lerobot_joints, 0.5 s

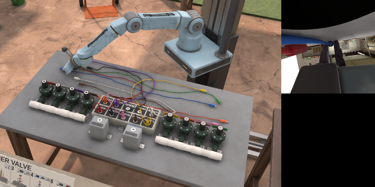R joints 10 74 4 51 -81 40 -98, 838 -202 14, 49 -56 -66, 75 66 0, 14. Torso joints 522. Base. Camera 1264 1303 1268, -39 -60 -69, -85 52 3
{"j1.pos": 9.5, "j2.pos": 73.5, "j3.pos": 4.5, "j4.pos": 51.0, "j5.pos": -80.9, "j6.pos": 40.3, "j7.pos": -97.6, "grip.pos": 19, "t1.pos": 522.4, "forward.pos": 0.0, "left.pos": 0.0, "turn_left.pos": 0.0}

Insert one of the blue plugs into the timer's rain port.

{"j1.pos": 9.5, "j2.pos": 67.9, "j3.pos": 6.0, "j4.pos": 56.9, "j5.pos": -77.9, "j6.pos": 42.0, "j7.pos": -94.4, "grip.pos": 0, "t1.pos": 522.4, "forward.pos": 0.0, "left.pos": 0.0, "turn_left.pos": 0.0}
